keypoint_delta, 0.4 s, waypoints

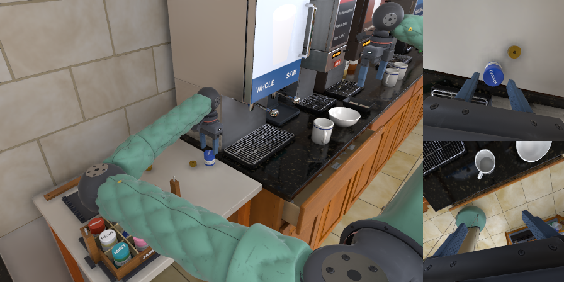R 560 388 1012, 0 100 0, 82 0 58, 110. L -21 644 972, 0 100 0, -72 0 70, 56. Base. Camera 717, -1 53 85, 100 2 0

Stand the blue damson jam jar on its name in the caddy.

R500500500500500500500500500 L501525500
